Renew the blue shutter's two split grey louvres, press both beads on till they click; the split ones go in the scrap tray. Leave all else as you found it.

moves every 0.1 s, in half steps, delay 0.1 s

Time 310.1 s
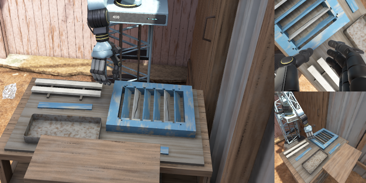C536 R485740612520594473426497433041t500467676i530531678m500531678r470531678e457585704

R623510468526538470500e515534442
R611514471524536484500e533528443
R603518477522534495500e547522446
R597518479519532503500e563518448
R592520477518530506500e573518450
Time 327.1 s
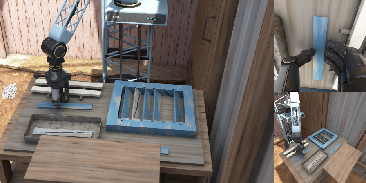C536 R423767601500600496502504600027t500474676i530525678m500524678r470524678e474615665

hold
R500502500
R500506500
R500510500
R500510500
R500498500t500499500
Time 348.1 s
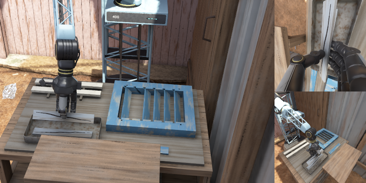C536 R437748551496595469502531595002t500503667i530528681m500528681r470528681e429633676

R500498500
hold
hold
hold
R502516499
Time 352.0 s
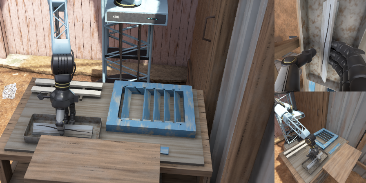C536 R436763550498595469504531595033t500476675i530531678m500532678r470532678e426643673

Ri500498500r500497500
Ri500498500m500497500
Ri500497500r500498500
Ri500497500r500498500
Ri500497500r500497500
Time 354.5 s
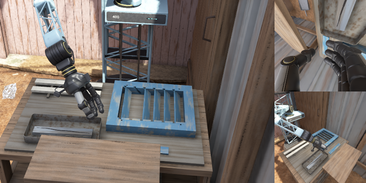C536 R469740547554572456516543589028t500473676i530525678m500525678r470525678e404660689

R597518473541490500500e586558399
R591528475535498527500e600510407
R584532478526504548500e609478414
R578530479520506554500e616474419
R571530479520506552500e623486425
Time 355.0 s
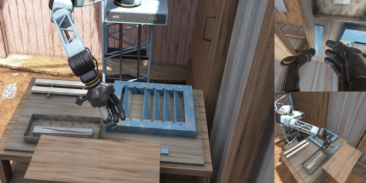C536 R492746542542589482509516598028t500473676i530525678m500525678r470525678e425669665

R566530481519506551500e629500429
R562534483516506550500e634518431
R558538483514506544500e631530441
R539540490510504530500e599524461
R516538498e549514482
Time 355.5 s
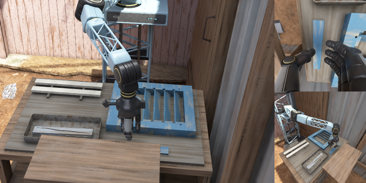C536 R508755538504600496510504599028t500473676i530525678m500525678r470525678e458671648

R500522500
R497510499499500503500
hold
hold
R500510500
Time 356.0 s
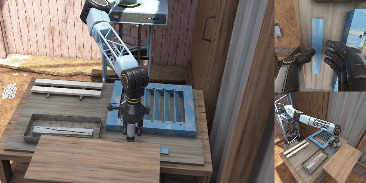C536 R508760537499600497510503599028t500473676i530525678m500525678r470525678e464674645

R502520499
R504528498
R503526497
R503524492
R501518487
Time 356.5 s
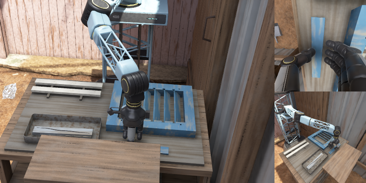C536 R509765537499600497510503599028t500473676i530525678m500525678r470525678e465676645

R500510489
hold
hold
hold
R500504500
R500506500
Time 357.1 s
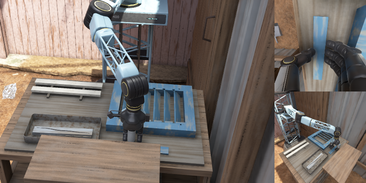C536 R509767535499600497510503599028t500473676i530525678m500525678r470525678e468679644

R500508500
R500508500
R500508500
R500500500
Rt500499501
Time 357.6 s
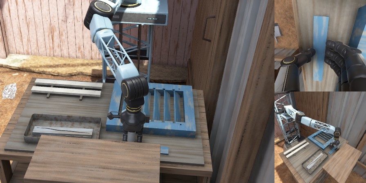C536 R509768535499600496510504599028t500474675i530525678m500525678r470525678e468680644

hold
hold
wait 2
R501500502
hold
R500500500
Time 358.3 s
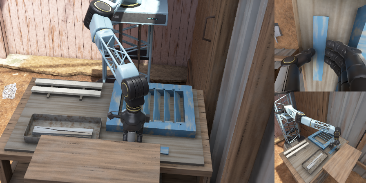C536 R509768535499600496510504599028t500473676i530525678m500525678r470525678e468679644

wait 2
Rt500502500i500499500r500499500
Rt500505500i500496501m500496501r500496501
Rt500505500
Rt500506500i500496500m500496500r500496500
Rt500506500i500500499m500499500r500499500
Rt500506499
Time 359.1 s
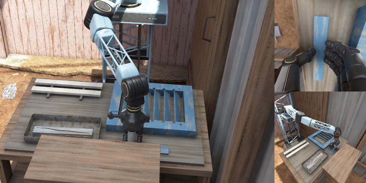C536 R509768535499600496510504599023t500476676i530522679m500522679r470522679e468679644

Rt500506500
Rt500506500
Rt500501500m500499500r500499500
Rt500505498i500498500m500496499r500496499
Rt500506497
Rt500507497i500497500r500495499
Rm500496499
Rt500508496i500498499r500495498
Rt500509496i500497499m500496498
hold
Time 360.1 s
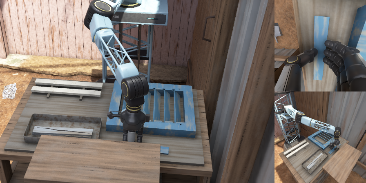C536 R509767535500600497510503599016t500481676i530521678m500520678r470520678e468679644

Rt500511496i500497499m500495499r500495499
hold
Rt500512495i500496498m500494498r500494498
R499502503
R500496506t500514495i500495499m500493498r500493498
R499486509
R499464509t500515494i500494499
R500446511500498500500
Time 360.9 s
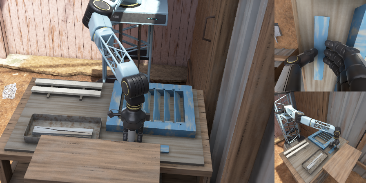C536 R509766536499600497510503599016t500481676i530521678m500521678r470521678e467678644

R501436523510484502500t500516493i500493497m500491497r500491497
R503440540518468506500
R505450554525452507500t500518492i500492497m500490496r500490496
R506464567532442509500
R506472571534438510500
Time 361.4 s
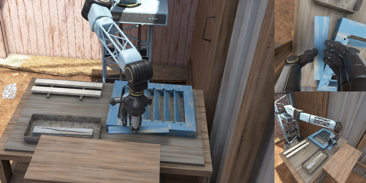C536 R509751546495600508483491598016t500482676i530521678m500521678r470521678e466669645

R508476572532438510500t500520491i500491497m500489496r500489496
R507476573531438513500
R507480575531438517500t500521490i500490497m500488496r500488496
R510486576527438523500
R511492578524438527500t500523489i500489496r500487495e526450504
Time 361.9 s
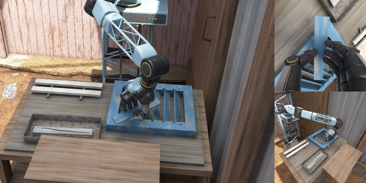C536 R510746566472593525438462569016t500482676i530521678m500521678r470521678e469664645

R510496576520438528500e532434509
R511498578519438529500t500524488i500488496m500487495e540422512
R508498577517440530500e536430513
R504500572514444529500t500525488m500486495r500486495
R497518555513458521500t500526487r500485495
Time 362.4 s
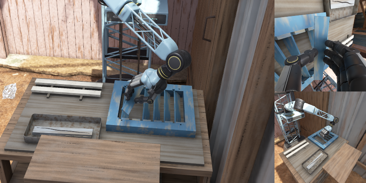C536 R512745586438577513426436521016t500482676i530521678m500521678r470521678e476647648

R489534537510472513500t500527486i500487495m500485494r500485494
R488540518
R490534506
R494518500500500500500t500529485i500486495m500484494r500484494
hold
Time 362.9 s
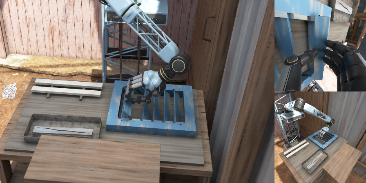C536 R509753592430571505429429505016t500482676i530521678m500521678r470521678e477646648

hold
hold
hold
R500502500
R501506502
R503510501499500498500
